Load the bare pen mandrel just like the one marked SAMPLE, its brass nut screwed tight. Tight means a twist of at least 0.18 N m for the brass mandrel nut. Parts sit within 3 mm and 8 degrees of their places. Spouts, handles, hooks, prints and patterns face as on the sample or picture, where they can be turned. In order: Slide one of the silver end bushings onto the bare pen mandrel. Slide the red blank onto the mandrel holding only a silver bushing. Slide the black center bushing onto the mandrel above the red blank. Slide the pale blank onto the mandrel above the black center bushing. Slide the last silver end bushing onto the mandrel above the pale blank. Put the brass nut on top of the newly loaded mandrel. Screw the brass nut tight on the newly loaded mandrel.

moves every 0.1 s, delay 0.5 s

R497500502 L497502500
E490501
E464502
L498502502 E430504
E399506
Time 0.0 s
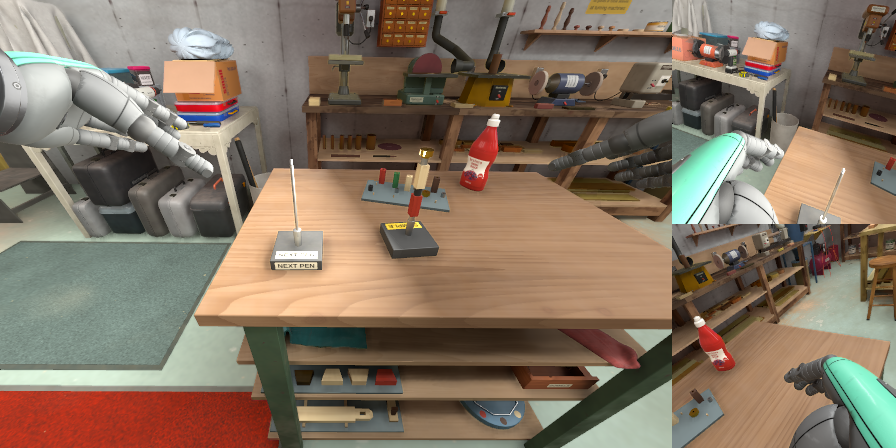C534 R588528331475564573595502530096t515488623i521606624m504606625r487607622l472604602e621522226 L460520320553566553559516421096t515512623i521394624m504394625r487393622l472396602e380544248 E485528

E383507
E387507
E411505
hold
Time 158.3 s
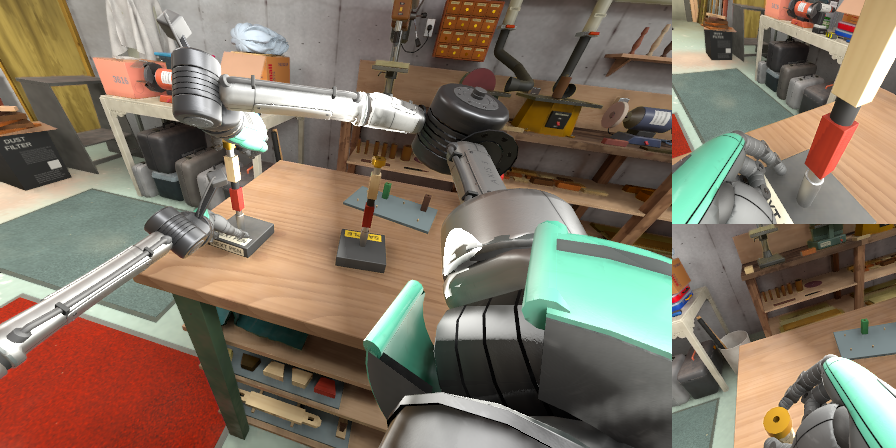C534 R452540375443565550566500575018t515525624i515571625m506545563r490543556l478542551e544517340 L449590372543569559581500441039t518491625i516416625m506457573r490459564l479461558e433554245 E448530

R501500504500480500500m500500502r500500502l500500502
R501500504500480500500m500500502r500500502
R500500504500480500500
R500500503500480500500m500500502l501500501
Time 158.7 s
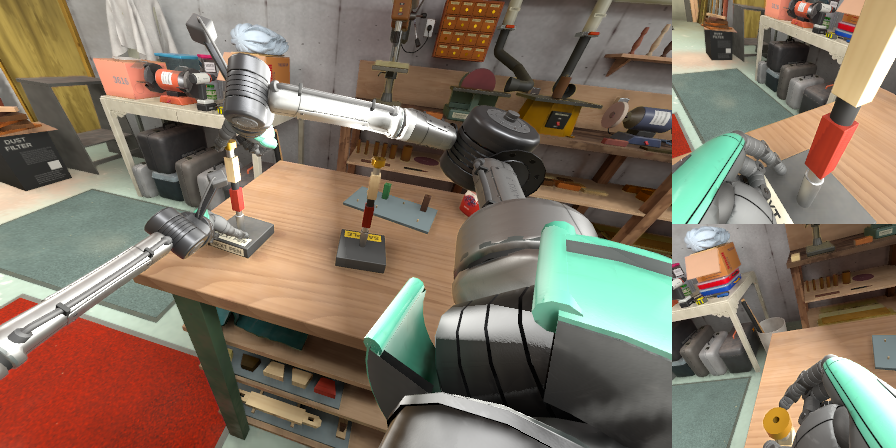C534 R452540376432565532543500590019t514523624i515571625m506543570r490541561l478540556e556522339 L449590372543569559581500441039t518491625i516416625m506457573r490459564l479461558e433554245 E448530

R500500503499480500500r500499501
R500500504499482500500
R500500503500485500500l500499501
R500500502501491500500
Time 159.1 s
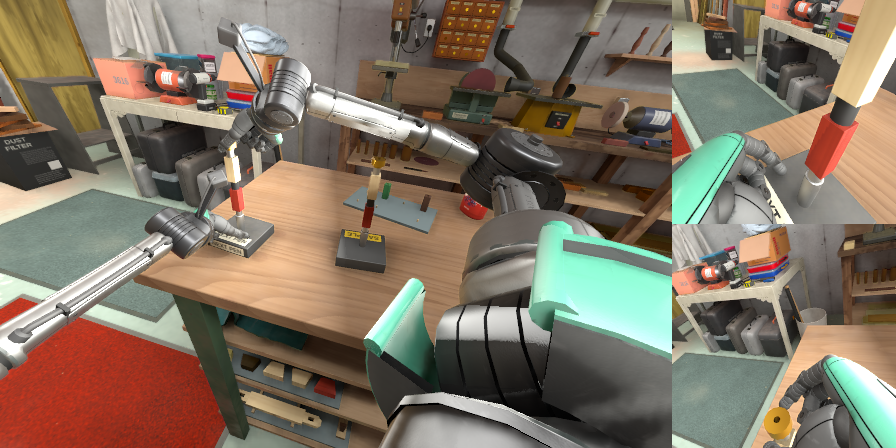C534 R452541376425566511515500599020t514522624i515571625m506543573r490541565l478540558e566528337 L449590372543569559581500441039t518491625i516416625m506457573r490459564l479461558e433554245 E448530

hold
hold
hold
Rt501504500i500495500
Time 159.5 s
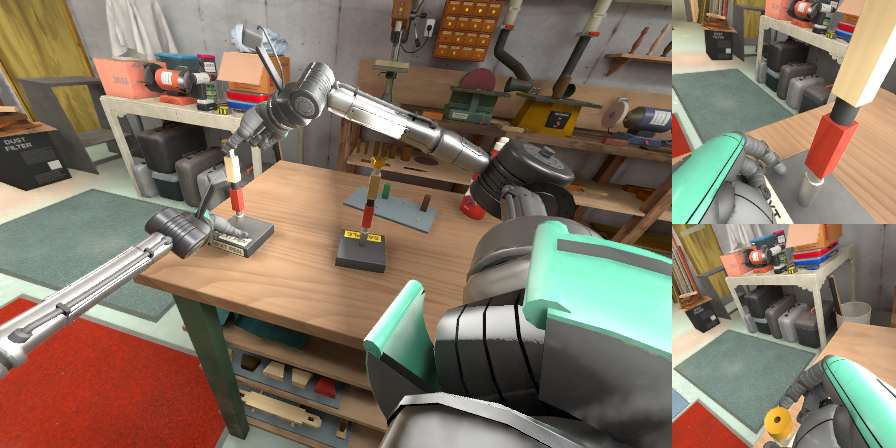C534 R452541376425566490488502599020t514522624i515571625m506543574r490540566l479540559e570532335 L449590372543569559581500441039t518491625i516416625m506457573r490459564l479461558e433554245 E448530

R500500501499500500500
Ri500495500
Rt500503501i500499500
Rt500503501
Rt500504500
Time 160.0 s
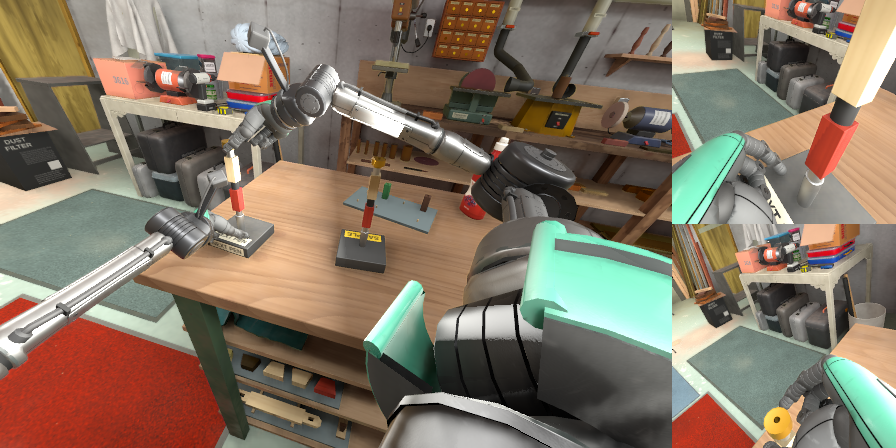C534 R452541376426566487483501599019t514522624i515571625m506543574r490540566l479539560e571532334 L449590372543569559581500441039t518491625i516416625m506457573r490459564l479461558e433554245 E448530

R499501501i500495499
R499501501500502500500t501511496i502486496m500500498r500500498l500501498
R499501500500508500500t502519494i503478493m500500497r500500497l501500497
R500501498500515500500t502523492i503477492m500500497
R500500498500519500500m500500497r500500497l501501497
R500500498500519500500m500500497r500500497l501500497
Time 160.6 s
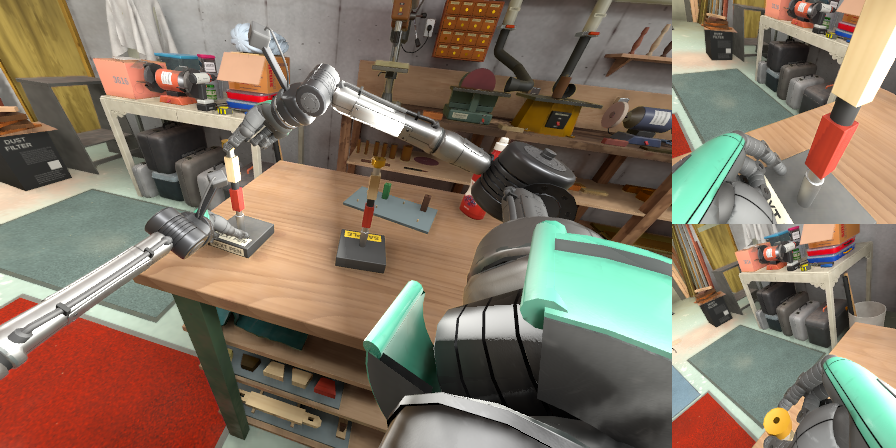C534 R452541376426566486483502599013t515527625i515568626m506543574r490540566l479539560e571532334 L449590372543569559581500441039t518491625i516416625m506457573r490459564l479461558e433554245 E448530

R500500499500513500500t505521493i504478492m500500497 L499504500
Ri504477492m500500497r500500497l500500498
hold
Rm500500497r500501497l500500498
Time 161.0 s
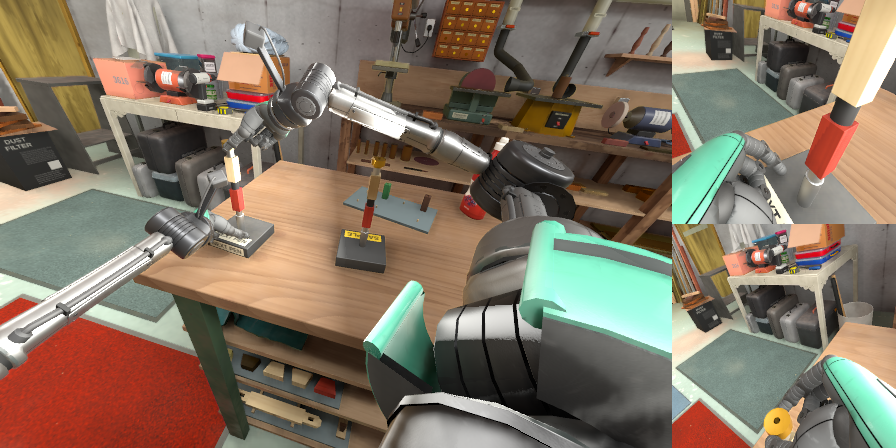C534 R452541376425566494493501600010t514529624i515566625m507543572r490540563l479539557e570532335 L449590372543569559581500441039t518491625i516416625m506457573r490459564l479461558e433554245 E448530

hold
R499501500500505500500m500500497l500501498
R498501499500512500500e491489502
R497501498500514500500i503479492m500501498r499501499
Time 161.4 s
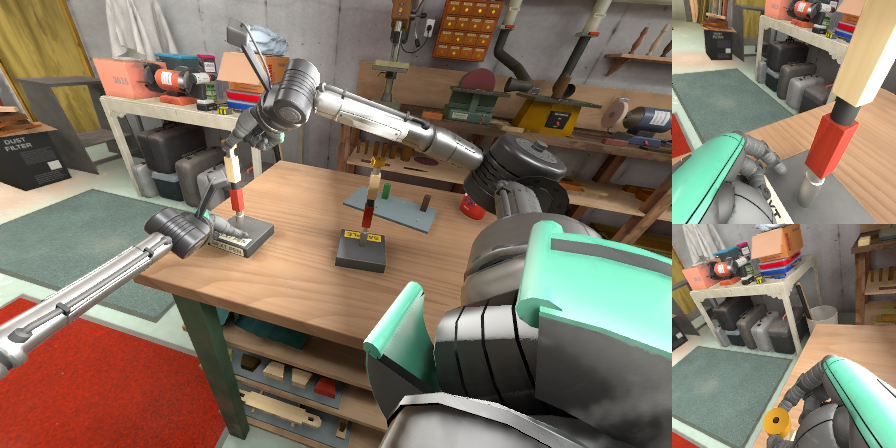C534 R452540376425565508512501599010t513529624i515566625m507543568r491540560l479539554e568530336 L449590372543569559581500441039t518491625i517415625m506457573r490459564l479461558e433554245 E448530

hold
hold
Rt506521493m500501499r500502499l500501499
hold
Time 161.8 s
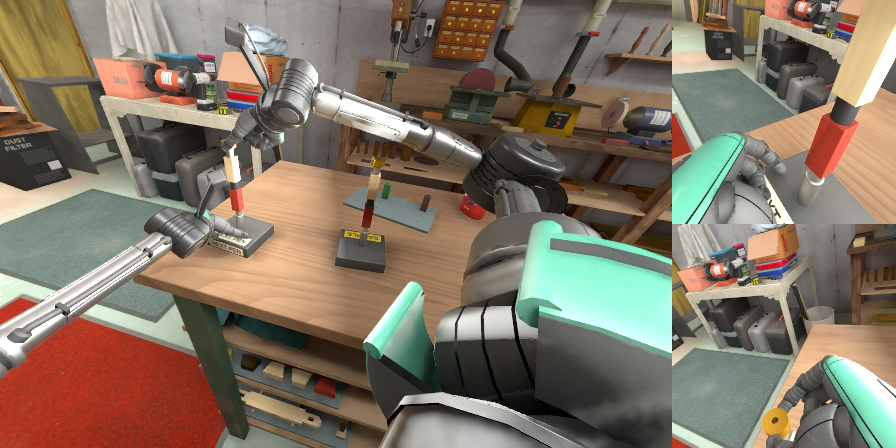C534 R452540376425565511516501599010t513529624i515565625m507543564r491541557l479540552e567530336 L449590372543569559581500441039t518490625i517415625m506457573r490459564l479461558e433554245 E448530

hold
hold
Rt503511497i502489497
Rt499500500i500499500
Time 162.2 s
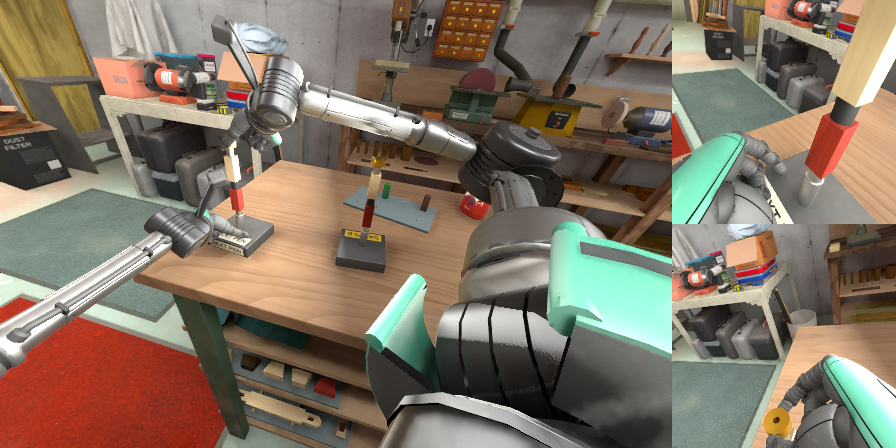C534 R452540376426565519526501597010t514529624i515566625m507544563r490541557l478541551e564526337 L449590372543569559581500441040t518491625i517415625m506457573r490459564l479461558e433554245 E448530

R500500500t500499500i500501500
R500498500t500498500i500501500
R503493500t500498500i500501500 L500503500
R506487499t500497500i500502500 L500501500
R510479498t500491500i500508500m500499504r500498504l501498502 L499495497
R512473498t501490500i500509500m500498507r500499504l501498505 L499487493
R514467497i500506500m500499508r500498507l500499504 L496478483e477490487
R516463495m500499507l500499503 L495474473t499501500i499498500m500500502r500500502l500500501
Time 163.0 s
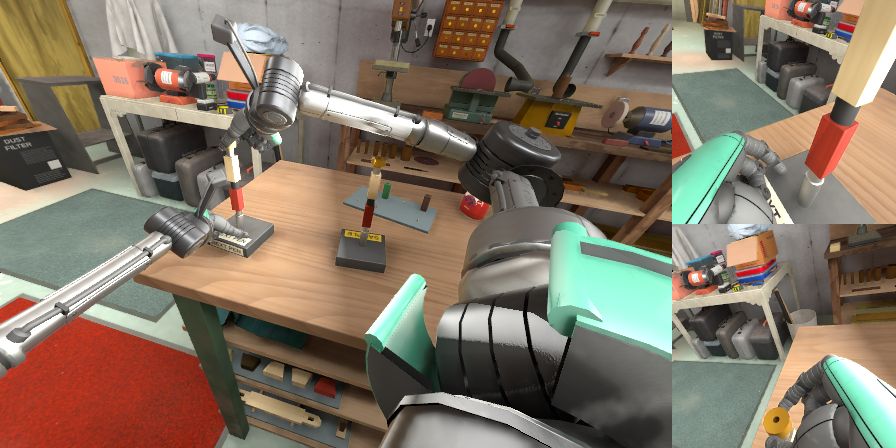C534 R452540376426565519526501597014t514528624i515568625m507545562r490543556l478542551e564526337 L449590372543569559581500441040t518491625i517415625m506457573r490459564l479461558e433554245 E448530

R516463494m499500505r500500503l500499504 L492475464
R515466495r500500502l501499504 L492478461i500499500
R511473497r500500502 L492481461e468494470
R508482498m500500501 L493483463e473493471
